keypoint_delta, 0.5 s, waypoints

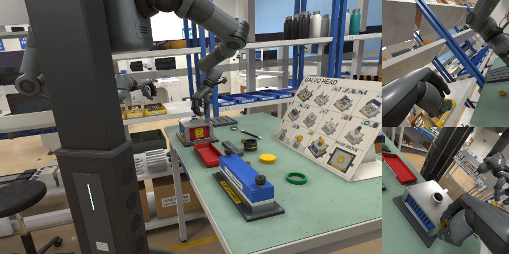R 33 269 1188, 0 100 0, -87 0 -49, 16, tips 16 28 123, 25 60 125, 6 62 124, -14 43 56. L -218 170 1245, 28 82 50, -37 57 -73, 12, tips 16 -32 123, 25 -61 124, 6 -61 125, -13 -40 67. Base. Camera 377, -2 28 96, 100 8 0

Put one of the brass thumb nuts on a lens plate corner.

R498501501490501477510501520t502517495i499490497m500493497r500500500 L500499501499503496502498502t500500500i499501500m500500500r500500500 B500500500
